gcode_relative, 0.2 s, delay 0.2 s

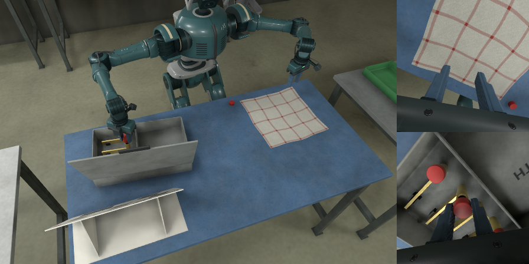R 332 -573 98, -1 0 -100, 74 67 0, 27. L 460 279 168, 1 0 -100, 7 -100 0, 41. Base. Camera 1137 -694 1075, -54 33 -77, 51 86 2

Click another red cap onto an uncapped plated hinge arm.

T1 G91 G1 X-0.4 Y0.2 Z-7.2 A0.0 B0.0 C0.0 S0.0
